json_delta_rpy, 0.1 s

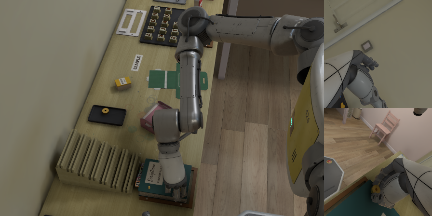R 412 30 52, 0 -2 -100, -34 94 -1, 15, tips 16 35 134, 26 68 135, 7 66 134, -11 47 60. L 486 332 370, 79 -60 12, -61 -79 -2, 104, tips 9 10 133, 25 -112 135, 6 -113 135, -11 -113 131. Base. Camera 360 665 1176, 10 -64 -76, -98 -17 1

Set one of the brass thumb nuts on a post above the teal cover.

{"right": {"position": {"x": -0.5, "y": -0.6, "z": 0.2}, "rotation": {"roll": -0.1, "pitch": 0.0, "yaw": -11.1}, "grip": 0.00, "thumb": {"thumb_x": 0.0, "thumb_y": -0.9, "thumb_z": 0.1}}, "left": {"position": {"x": 0.3, "y": -0.4, "z": 0.0}}}
